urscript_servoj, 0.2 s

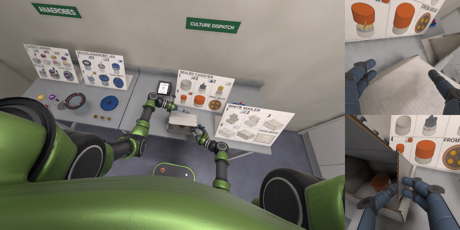R joints 7 -20 89 78 -69 0, 452 -98 933, 83 38 -40, 41 -91 0, 0, tips 0 -11 145, 12 7 145, -12 5 143. L joints 1 12 67 76 -93 49, 554 28 961, 26 -65 -72, -44 -74 51, 100, tips 0 59 146, 12 -58 147, -12 -58 147. Torso joints 803. Base. Camera 95 11 1789, 44 8 -89, 18 -98 0
servoj([0.1206, -0.3480, 1.5591, 1.3570, -1.2062, -0.0019]) # right
rq_move(255) # right
set_thumb([0.000, -0.011, 0.145]) # right
set_index([0.012, 0.007, 0.145]) # right
set_middle([-0.012, 0.005, 0.143]) # right
servoj([0.0102, 0.2150, 1.1675, 1.3328, -1.6255, 0.8526]) # left
rq_move(52) # left
set_thumb([0.000, 0.059, 0.146]) # left
set_index([0.012, -0.058, 0.147]) # left
set_middle([-0.012, -0.058, 0.147]) # left
set_torso([0.803])
set_base([0.000, 0.000, 0.0000])

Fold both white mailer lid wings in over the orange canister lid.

servoj([0.1199, -0.3458, 1.5572, 1.3540, -1.2069, -0.0006]) # right
set_thumb([0.000, -0.003, 0.142]) # right
set_index([0.012, -0.001, 0.142]) # right
set_middle([-0.012, 0.004, 0.142]) # right
servoj([0.0072, 0.2333, 1.0646, 1.3279, -1.6021, 0.7760]) # left
